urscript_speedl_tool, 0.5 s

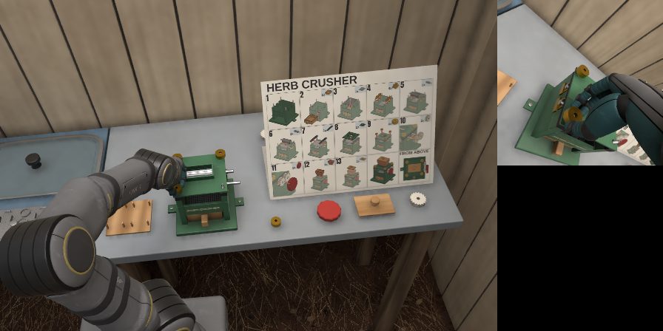R -205 813 661, 0 100 0, 17 0 99, 17, tips 11 24 105, 19 54 105, 3 53 105. Base. Camera 956, -4 75 66, 100 5 0

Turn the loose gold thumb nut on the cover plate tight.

speedl(in_tool([-0.002, 0.000, 0.003, 0.00, 0.00, 2.02]), a=5)
rq_move(249)
set_thumb([0.004, 0.001, 0.000])
set_index([0.000, 0.000, 0.000])
set_middle([0.000, 0.000, 0.000])
set_base([0.000, 0.000, 0.000])
